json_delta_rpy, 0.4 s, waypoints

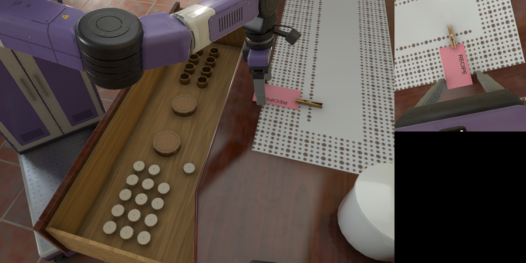R 571 632 220, 15 15 -98, 71 -71 0, 92. Camera 1021 192 817, -54 27 -79, 48 88 -2

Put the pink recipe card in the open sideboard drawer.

{"arm": {"position": {"x": -4.6, "y": 5.0, "z": -8.9}}}
